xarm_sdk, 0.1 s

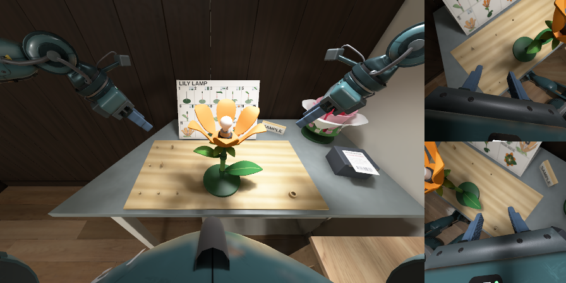R 461 -269 290, 31 35 -88, 74 -67 0, 55. L 462 205 278, 30 -36 -89, -77 -64 0, 55. Base. Head 0 42. Camera 113 0 512, 74 0 -67, 0 -100 0
right.set_servo_cartesian([461.0, -268.6, 289.8, -179.9, -27.9, 47.6])
right.set_gripper_position(425)
left.set_servo_cartesian([462.3, 205.1, 277.5, 179.9, -27.6, -50.0])
left.set_gripper_position(426)
base.move(0.0, 0.0, 0.0)
head.move(0.1, 42.0)

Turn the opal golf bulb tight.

right.set_servo_cartesian([462.2, -283.0, 279.1, -179.9, -28.1, 49.5])
left.set_servo_cartesian([462.5, 204.9, 277.3, 179.9, -27.6, -50.0])
base.move(-0.1, 0.1, 0.0)
